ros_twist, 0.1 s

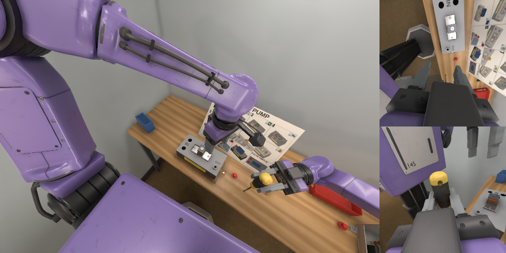R 306 -118 257, -60 80 -6, 80 60 0, 33. L 343 49 313, 0 1 -100, 88 -47 0, 56. Base. Camera 117 35 688, 54 27 -80, 45 -89 0

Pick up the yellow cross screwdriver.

right_twist: {linear: {x: 0.000, y: 0.000, z: 0.000}, angular: {x: 0.00, y: 0.00, z: 0.00}}
right_gripper: {position: 0.000}
left_twist: {linear: {x: -0.049, y: -0.212, z: 0.090}, angular: {x: -0.01, y: -0.01, z: -0.57}}
left_gripper: {position: 0.056}
cmd_vel: {linear: {x: 0.000, y: 0.000}, angular: {z: 0.00}}
